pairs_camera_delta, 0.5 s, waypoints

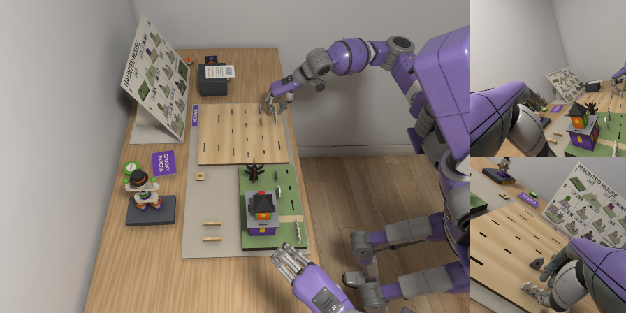R 154 -170 1184, -6 62 78, -100 -2 -5, 14, tips 15 32 124, 23 61 126, 6 61 126, -10 40 66. L 140 228 658, -10 6 99, 68 73 2, 96, tips 15 12 123, 21 -106 124, 4 -106 125, -13 -107 122. Base. Camera 887, 0 -62 -78

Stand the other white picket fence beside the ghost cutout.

R: position x=-2 y=+16 z=+18 rotation rx=-0.4 ry=-1.0 rz=-0.3 grip=-14 thumb thumb_x=+0 thumb_y=+7 thumb_z=+0 index index_x=+0 index_y=-8 index_z=+0 middle middle_x=+1 middle_y=-8 middle_z=+0 ring ring_x=+0 ring_y=+0 ring_z=+0 | base forward=+0 left=+0 turn_left=+0.0
